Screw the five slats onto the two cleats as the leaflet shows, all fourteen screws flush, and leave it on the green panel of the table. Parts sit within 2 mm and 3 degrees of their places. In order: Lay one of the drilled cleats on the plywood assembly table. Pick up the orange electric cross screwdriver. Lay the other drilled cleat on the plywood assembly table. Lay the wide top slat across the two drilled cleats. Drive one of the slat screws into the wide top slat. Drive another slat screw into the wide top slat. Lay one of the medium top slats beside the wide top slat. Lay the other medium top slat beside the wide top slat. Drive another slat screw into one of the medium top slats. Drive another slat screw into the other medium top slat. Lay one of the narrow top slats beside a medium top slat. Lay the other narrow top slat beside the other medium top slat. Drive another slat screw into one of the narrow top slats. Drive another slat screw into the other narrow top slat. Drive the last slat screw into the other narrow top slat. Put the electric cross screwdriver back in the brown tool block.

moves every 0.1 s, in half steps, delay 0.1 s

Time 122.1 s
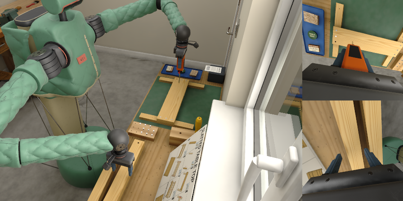C540 R466737405500600500405500531069e347655371 L543701571502600500468501405042e515638694

L433496414e546492416
L433496414e544490412
L432496412e543488404
L432496412e540490399
L433496414e537496396
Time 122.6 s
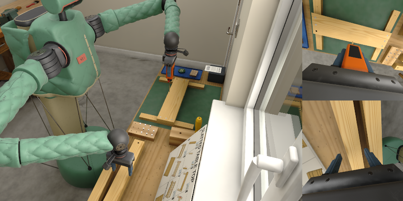C540 R466737405500600500405500531069e347654371 L525701547502600500468500405042e526635673

L433496414e533494398
L432496412e530492390
L432494412e526492386
L432494412e521494385
L432496410e517496381
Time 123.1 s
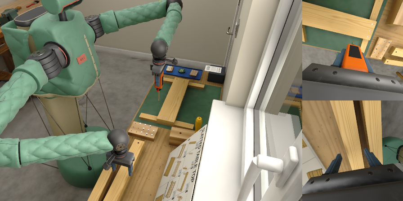C540 R466737405500600500405500531069e347654371 L508701523502600500469500405042e534631646

L433496414e511498381
L430496413e505498379
L434496416e501500384
L439498422e497502394
L450504437
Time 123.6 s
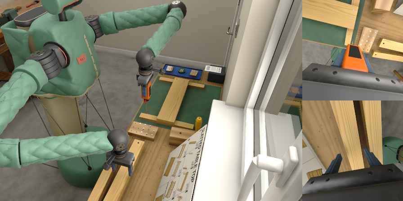C540 R466737405500600500405500531069e347654371 L490701500502600500468501405042e536629616

L467516460
L483524481
L495516498
hold
L499496503
